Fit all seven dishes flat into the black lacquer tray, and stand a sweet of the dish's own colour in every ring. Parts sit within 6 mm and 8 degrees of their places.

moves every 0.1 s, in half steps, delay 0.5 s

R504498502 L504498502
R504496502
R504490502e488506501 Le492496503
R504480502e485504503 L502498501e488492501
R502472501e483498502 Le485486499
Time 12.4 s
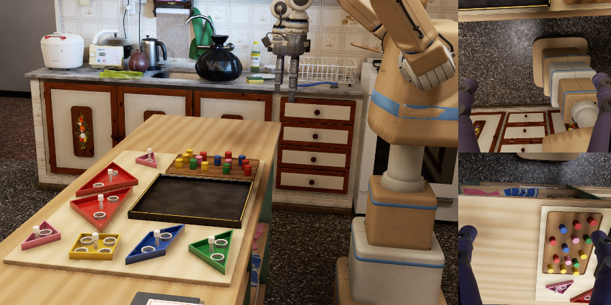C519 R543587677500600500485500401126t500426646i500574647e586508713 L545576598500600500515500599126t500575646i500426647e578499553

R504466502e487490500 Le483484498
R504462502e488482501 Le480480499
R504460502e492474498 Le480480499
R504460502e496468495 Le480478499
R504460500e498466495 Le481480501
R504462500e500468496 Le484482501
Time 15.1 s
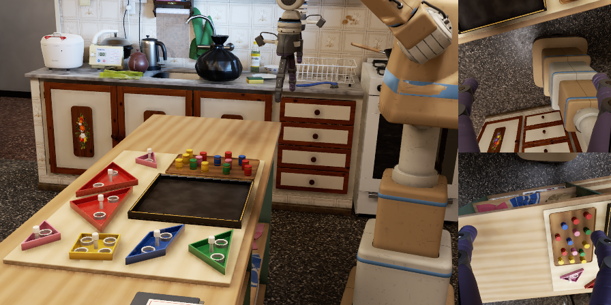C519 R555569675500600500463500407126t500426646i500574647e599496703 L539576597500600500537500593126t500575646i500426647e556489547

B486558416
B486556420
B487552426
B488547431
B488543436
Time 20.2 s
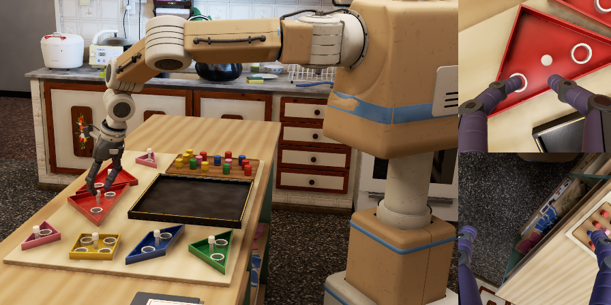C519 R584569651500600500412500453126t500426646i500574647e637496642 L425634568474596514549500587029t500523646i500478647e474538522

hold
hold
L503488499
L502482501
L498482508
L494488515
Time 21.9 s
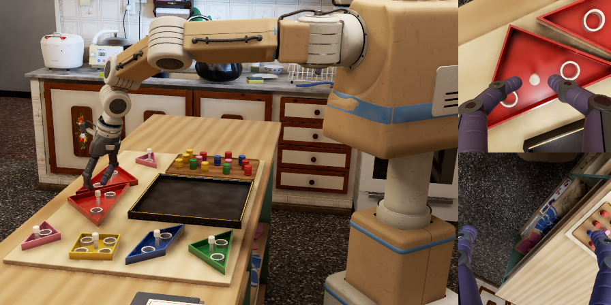C519 R584569651500600500412500453126t500426646i500574647e637496642 L422634574475596514549500587029t500523646i500478647e474539530

L504520500t500494500i500505500
L504512500t500494500i500505500
L504506497t500494500i500505500
Lt500494500i500505500
Lt500492496i500512495
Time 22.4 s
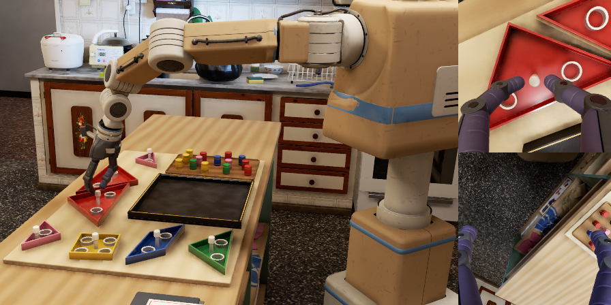C519 R584569651500600500412500453126t500426646i500574647e637496642 L422637575474596514549500587020t500518646i500482647e475541531

Lt500484491i500525487
Lt500478486i500534479
L504494500i500533481
L504488500t500478488i500533481
L504474500
L505460498
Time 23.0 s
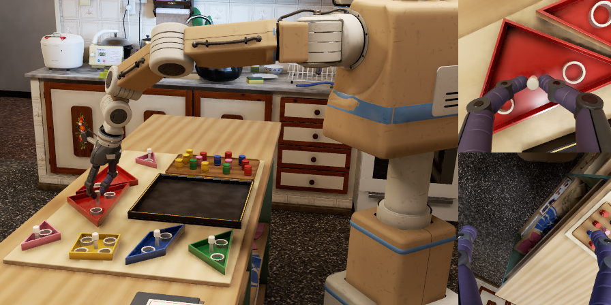C519 R584569651500600500412500453126t500426646i500574647e637496642 L422640575474596514549500587009t500512647i500485647e475543532

L505440498
L512428499
L534440500
L563462504
L600480507498500499500
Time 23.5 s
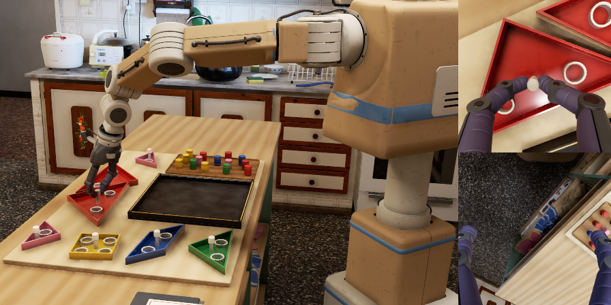C519 R584569651500600500412500453126t500426646i500574647e637496642 L422639575474596514549500587007t500511645i500487646e475542532

Re495502497 L630490509e500490473
L647494511500502500500e500494487
L655496510e500494504
L656498511499502497500
L656498511
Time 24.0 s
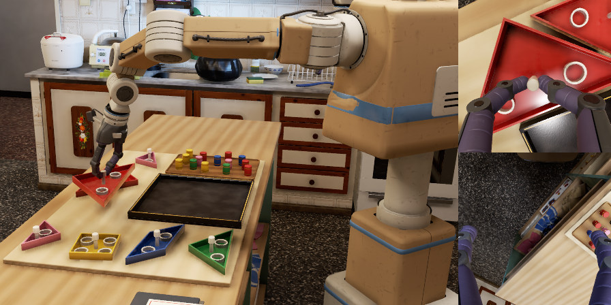C519 R584569651500600500412500453126t500426646i500574647e637496642 L428626575474595515549500587007t500511645i500487646e474535524

L652500511499502497500
L650498510e510494607
L644498509499502497500e521490628
L626498509e536480634
L586512504e536492604
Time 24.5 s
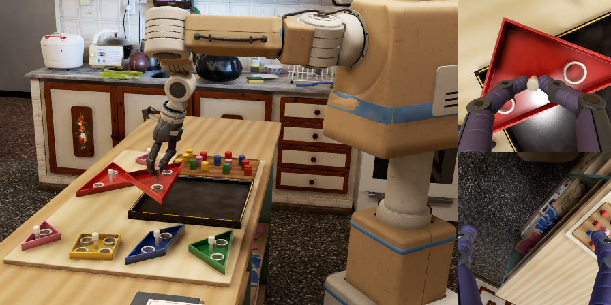C519 R584569651500600500412500453126t500426646i500574647e637496642 L463625578474595515550500587007t500511645i500487646e474533521

L552524500498500499500
L522528498
L507526499
L503516499
hold
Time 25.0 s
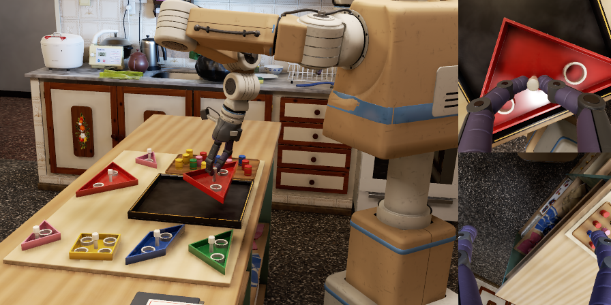C519 R584569651500600500412500453126t500426646i500574647e637496642 L498625581475595516551500586007t500511645i500487646e478531548

hold
L505494498
hold
hold
L503500499497500501500
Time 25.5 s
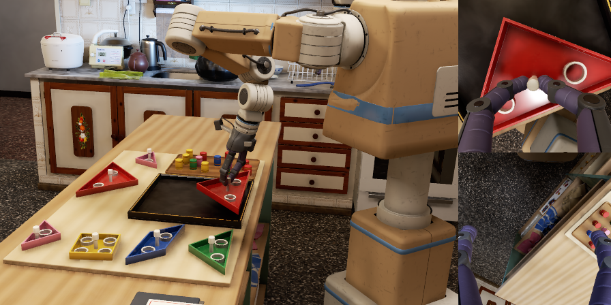C519 R584569651500600500412500453126t500426646i500574647e637496642 L505632581475596515551500586007t500511645i500487646e482535557

L503504499497502501500
L503510499497502501500
L501518498
L504520497
L504518497
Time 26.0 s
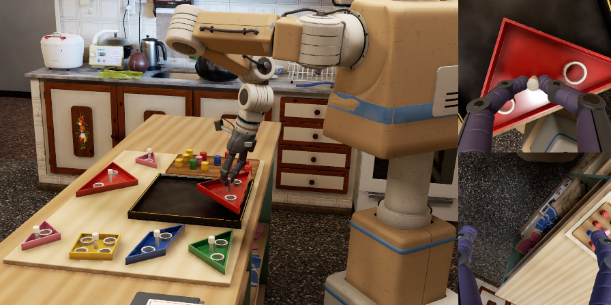C519 R584569651500600500412500453126t500426646i500574647e637496642 L505632581475596515551500586007t500511645i500487646e482535557

L504512497
L503506499
hold
hold
Lt500484492i500526486
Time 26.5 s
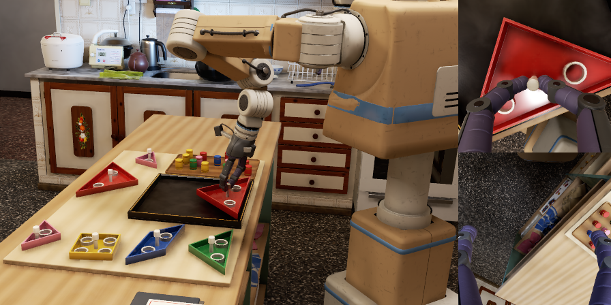C519 R584569651500600500412500453126t500426646i500574647e637496642 L505636581475596513552502585007t500511645i500487646e482538558

Lt500494498i500510497
Lt500501500i500499500
L503494499t500503500i500497500
L503490499t500505499i500495499
L503484499t500511500i500491500
L504476497t500509500i500493500
L502470496
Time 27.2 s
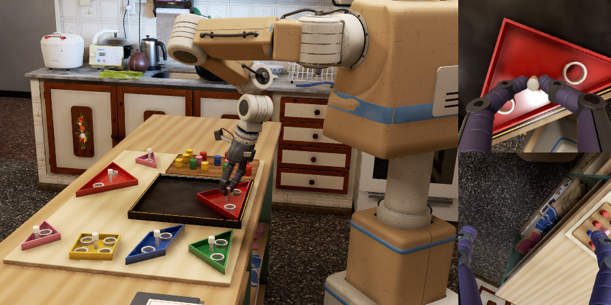C519 R584569651500600500412500453126t500426646i500574647e637496642 L505639581475596513552502585008t500512646i500486647e482540558

L497470494i500499500
L486474484499498497500
L459484461497496496500
L434492436497494494500
L415496417496492491500
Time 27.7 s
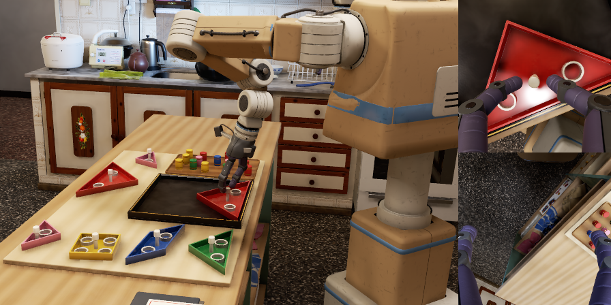C519 R584569651500600500412500453126t500426646i500574647e637496642 L505635581475596513552502585028t500523646i500478646e482538557

L402496406495492488500
L396496401494492490500
L395496398494490490500
L395498398494490490500
L392498396495492488500
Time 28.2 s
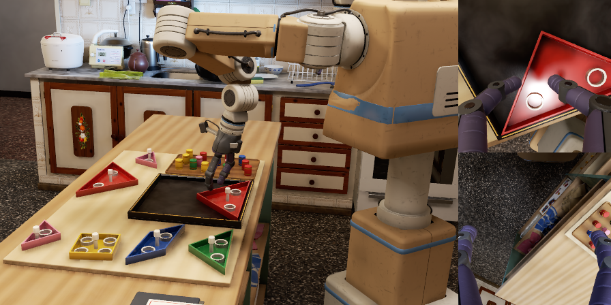C519 R584569651500600500412500453126t500426646i500574647e637496642 L495632572478597511549502587029t500523645i500477646e476535541

L392498396496492491500
L394496400496492491500
L398496402494492490500
L402496406494492490500
L417500421495492493500
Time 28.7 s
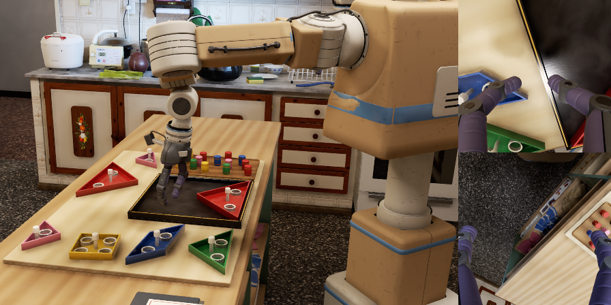C519 R584569651500600500412500453126t500426646i500574647e637496642 L468632546488599505542500591029t500523645i500477646e479538498

L437504443497494496500
L462508465
L484510483497500501500
L498506495
hold
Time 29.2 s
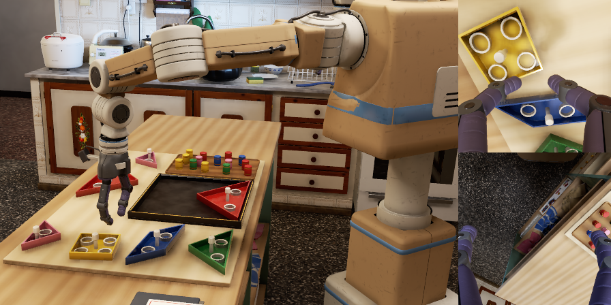C519 R584569651500600500412500453126t500426646i500574647e637496642 L441632521499600502535499594029t500523645i500477646e482539491

L504498500
hold
Lt500496500i500504500
L504506502
L504516502i500505500
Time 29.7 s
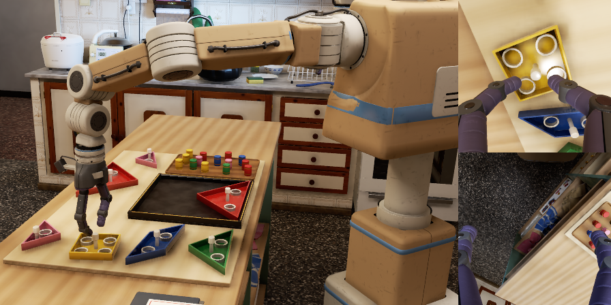C519 R584569651500600500412500453126t500426646i500574647e637496642 L434634514501600500533500594029t500523645i500477646e479539498

L504520502t500496500i500505500
L504518500i500504500
L504512500t500496500i500505500
L503506499t500496500i500505500
Li500505500
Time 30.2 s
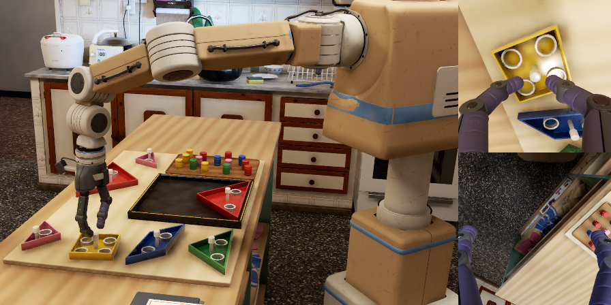C519 R584569651500600500412500453126t500426646i500574647e637496642 L434636515500600500533500594023t500520645i500480646e479539498

Lt500496501i500499500
Lt500496499i500507497
Lt500488494i500520490
L504494500t500481489i500532482
L504490500t500479489i500533481
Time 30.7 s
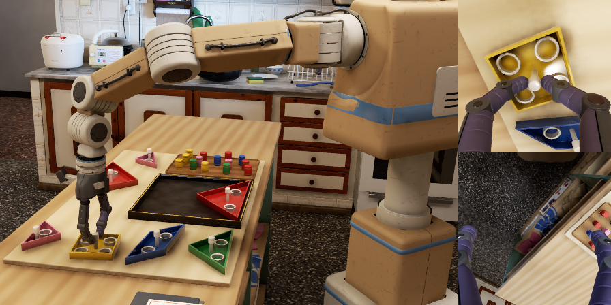C519 R584569651500600500412500453126t500426646i500574647e637496642 L434640515500600500533500594012t500515646i500486647e478540500

L504478500t500479489
L505464498t500482491i500528485
L504444500t500488495i500520491
L505434503500498500500t500491496i500516493
L515442519500496500500t500488495i500520491
L526456536500492500500t500485493i500523489
L545474566500486500500t500483492i500526487
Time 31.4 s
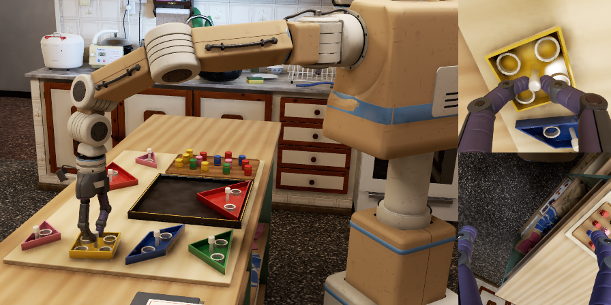C519 R584569651500600500412500453126t500426646i500574647e637496642 L434639515500600500533500594007t500512645i500489646e479540500

L559490589500480500500t500481490i500529484
L572496609500476500500t500479489i500531482
L575496616501474498500
L575496616501474498500e478488565
Re494498499 L576496618501474498500e477484578
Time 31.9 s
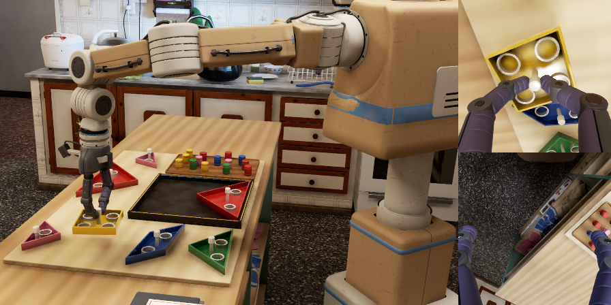C519 R584569651500600500412500453126t500426646i500574647e637496642 L436626519500600500530500595008t500513645i500488646e480538495

L575498616501474498500e483486588
L573496615501474498500
L575494616501474498500
L575496616503474499500
L578496619502474501500
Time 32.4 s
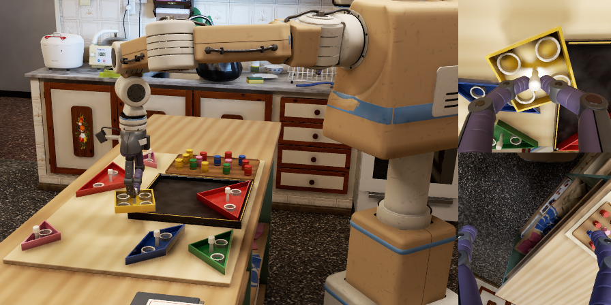C519 R584569651500600500412500453126t500426646i500574647e637496642 L452625546499600500510500599007t500513645i500489646e477536503

L572496612500474500500
L568496603501476498500e524494610
L554500582503482499500e527494586
L535510554502488501500
L520524526
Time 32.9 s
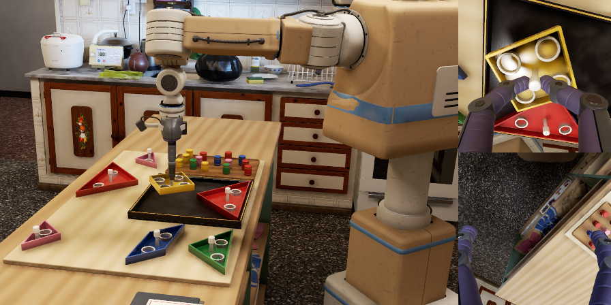C519 R584569651500600500412500453126t500426646i500574647e637496642 L471626576500600500488500599007t500513645i500489646e474534528

L508528506
L503524499500498500500
L503512499
L503502499502500501500
hold
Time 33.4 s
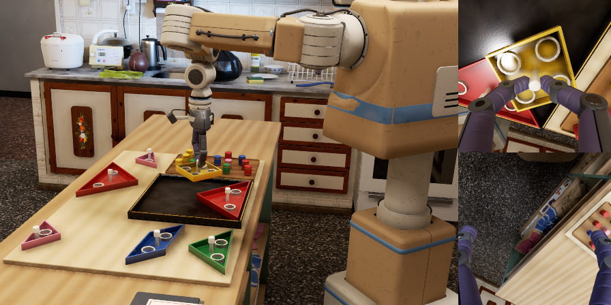C519 R584569652500600500412500453126t500426646i500574647e637496642 L485627600500600500471500596007t500513645i500489646e480534552

hold
L505498496500500500500
L505504496
L505512496498500499500
L504516497
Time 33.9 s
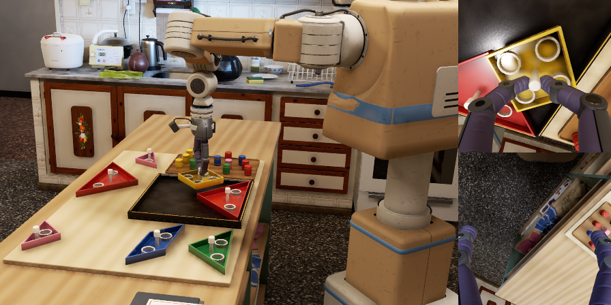C519 R584569651500600500412500453126t500426646i500574647e637496642 L486633601500600500469500595007t500513645i500489646e481537554

L504518497
L504518497
L503512499
L503506499
hold
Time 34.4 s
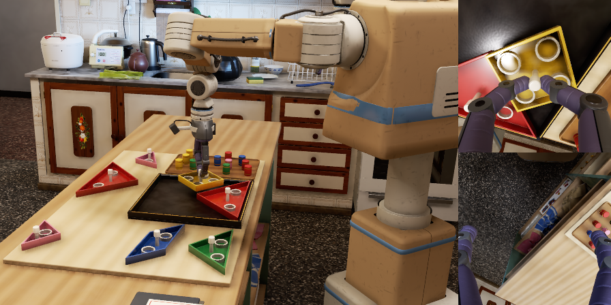C519 R584569651500600500412500453126t500426646i500574647e637496642 L486634601500600500469500595007t500513645i500489646e480538554

hold
hold
Lt500489495i500517493
Lt500501500i500501500
Lt500502500i500498500
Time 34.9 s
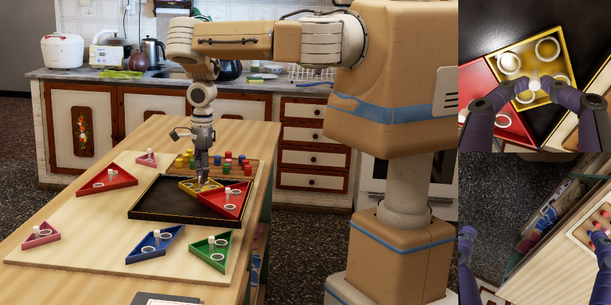C519 R584569651500600500412500453126t500426646i500574647e637496642 L486639600500600499470501595007t500513645i500489646e481541555

L503494499t500504500i500496500
L503490499t500508500i500490500
L504484497t500509500i500490500
L504476497t500505500i500493500
L504470497
L498468495499500502500
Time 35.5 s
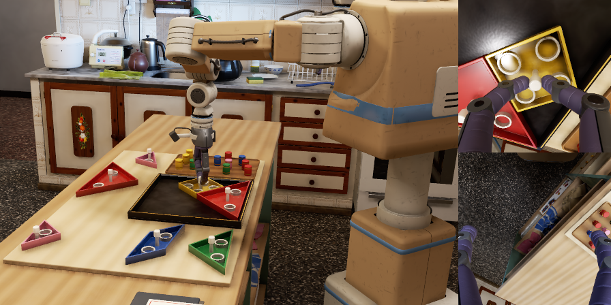C519 R584569651500600500412500453126t500426646i500574647e637496642 L486639600500600499470501595012t500515646i500487646e481541555

L491470486498502504500
L469480468499504506500
L446490447497506510500
L426498425495508513500
L414498415495508518500
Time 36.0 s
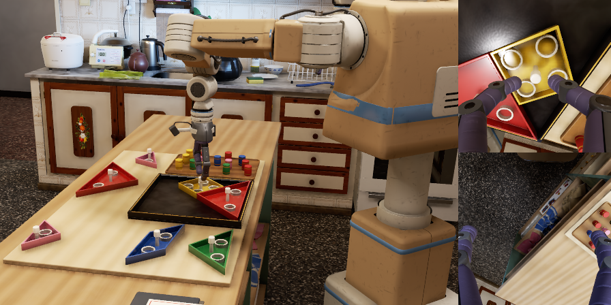C519 R584569651500600500412500453126t500426646i500574647e637496642 L486634600500600500470500595029t500523645i500477646e480539554

L405496405495510518500
L404496407497510519500e486494427
L402496406496510521500e490494427
L403496405496510521500e497498428
L403496405496510521500
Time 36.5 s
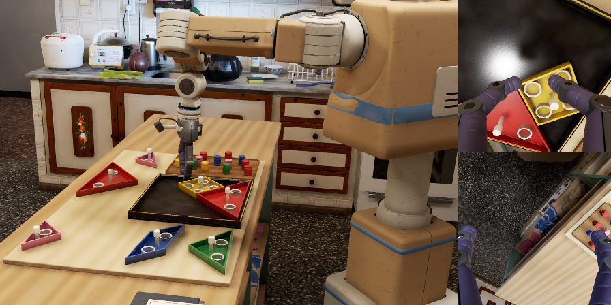C519 R584569651500600500412500453126t500426646i500574647e637496642 L473631588492600497474501597029t500523645i500477646e477536545

L407496406497510519500
L405496405497510519500
L403496405499510520500
L404496407498510521500
L406496408498510521500
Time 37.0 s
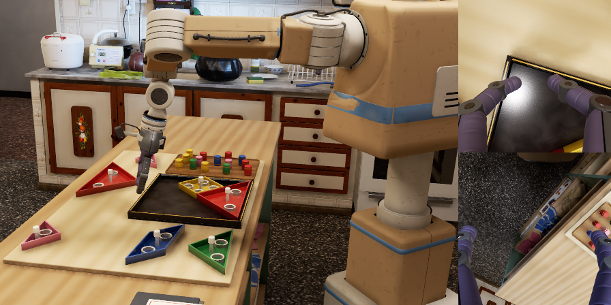C519 R584569651500600500412500453126t500426646i500574647e637496642 L447631564476597496483500598029t500523645i500477646e474535524

L405496405499510520500
L411498411500510518500
L425500427501508516500
L447502450500506513500
L472506472500504509500
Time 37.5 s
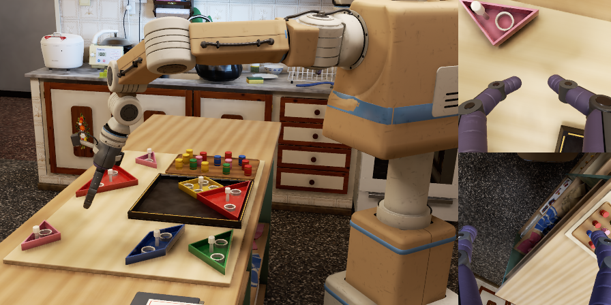C519 R584569651500600500412500453126t500426646i500574647e637496642 L422631540461592496491500600029t500523645i500477646e476537506

L489510490
L501506498
hold
L504496500
hold
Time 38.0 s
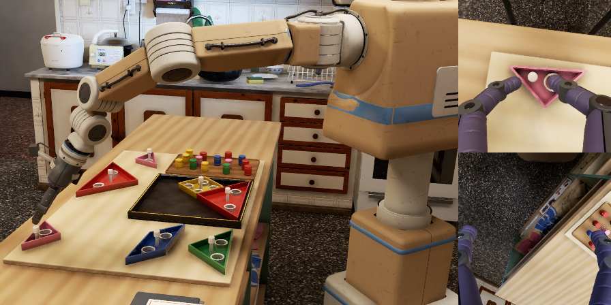C519 R584569651500600500412500453126t500426646i500574647e637496642 L402632522449586499498500600029t500523645i500477646e478540500

L504498500t500496500i500504500
L504506502
L503516504i500504500
L501522503t500496500i500505500
L502522501
L503516499t500496500i500504500
